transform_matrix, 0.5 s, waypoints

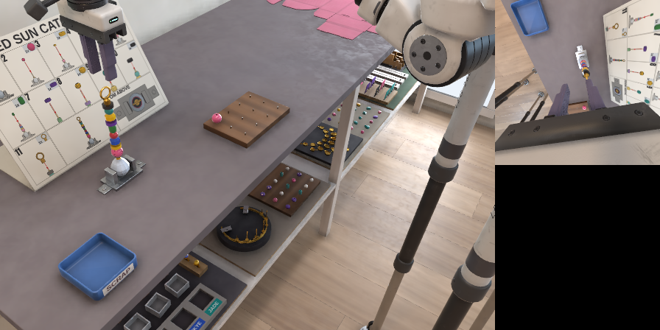R 811 16 278, -1 0 -100, 89 -45 -1, 32. Camera 448 711 696, 10 -75 -65, -99 -16 3
matrix: 0.453 0.892 -0.010 0.811 0.892 -0.453 -0.003 0.016 -0.007 -0.007 -1.000 0.278; gripper: 0.032

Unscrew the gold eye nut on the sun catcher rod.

matrix: 0.453 0.892 -0.002 0.825 0.892 -0.453 0.001 -0.005 0.000 -0.002 -1.000 0.269; gripper: 0.029
